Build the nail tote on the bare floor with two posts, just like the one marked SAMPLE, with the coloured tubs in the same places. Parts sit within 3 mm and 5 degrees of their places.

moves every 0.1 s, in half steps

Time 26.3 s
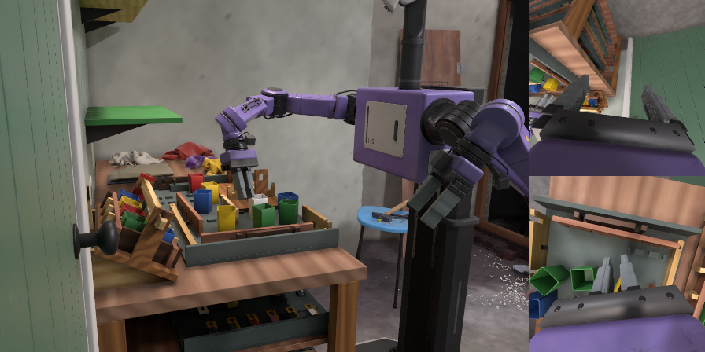C514 R488590545522591465422494438017e508530643 L575572458443582505492500400094e666577486

R489528386491544486500e505524413
R488532387491542486500e512526414
R490548397492540491500e516536415 Le500502500
R492562413494534492500
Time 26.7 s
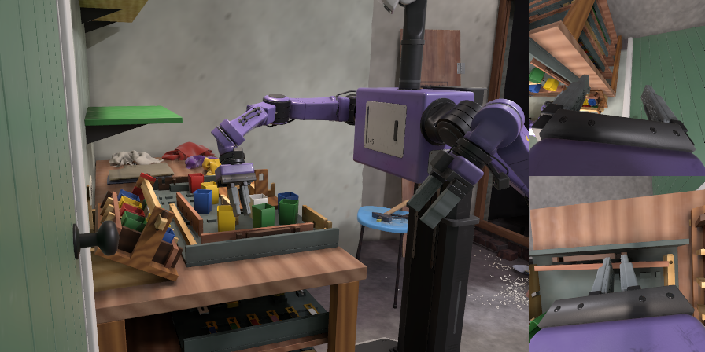C514 R486597525519588456409499459017e509535627 L575572458443582505492500400094e666577486

R494554444496522496500
R496530472
R497508492497504500500
hold
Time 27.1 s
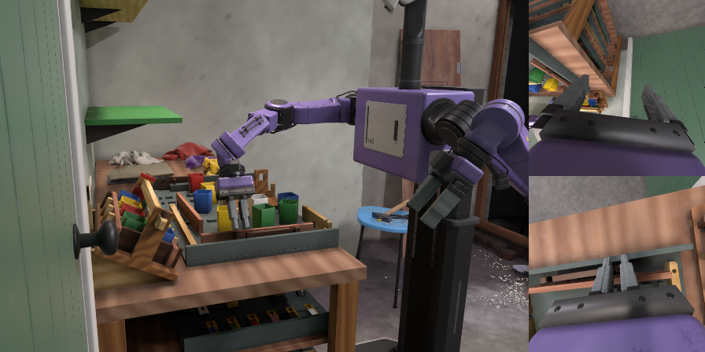C514 R485602520517587453406500466017e511539620 L575572458443582505492500400094e666577486

hold
hold
hold
R499506501
R500512503499500501500
